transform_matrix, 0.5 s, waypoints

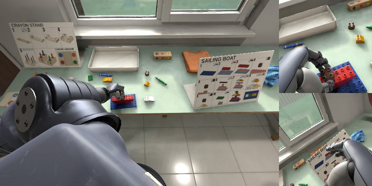R 501 -46 1235, 4 85 -53, 100 -2 3, 96, tips 15 -12 123, 21 106 124, 4 106 125, -13 107 122, -28 104 102. L 307 446 823, 34 -20 -92, -56 -83 -3, 24, tips 16 -30 123, 23 -69 125, 5 -68 124, -10 -43 56, -22 -42 51. Base. Head 49 54. Camera 98 55 1454, 38 44 -81, 75 -66 0
right matrix: -0.016 0.999 0.039 0.501 0.528 -0.024 0.849 -0.046 0.849 0.034 -0.527 1.235; gripper: 0.096; thumb: 0.015 -0.012 0.123; index: 0.021 0.106 0.124; middle: 0.004 0.106 0.125; ring: -0.013 0.107 0.122; little: -0.028 0.104 0.102
left matrix: 0.754 -0.564 0.337 0.307 -0.527 -0.826 -0.201 0.446 0.391 -0.026 -0.920 0.823; gripper: 0.024; thumb: 0.016 -0.030 0.123; index: 0.023 -0.069 0.125; middle: 0.005 -0.068 0.124; ring: -0.010 -0.043 0.056; little: -0.022 -0.042 0.051
base: 0.000 0.000 0.000
head: 0.849 0.951

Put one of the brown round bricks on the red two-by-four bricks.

left matrix: 0.759 -0.564 0.326 0.306 -0.531 -0.825 -0.191 0.447 0.377 -0.028 -0.926 0.811; gripper: 0.009; thumb: 0.019 -0.058 0.111; index: 0.022 -0.053 0.120; middle: 0.005 -0.054 0.119; little: -0.021 -0.042 0.051
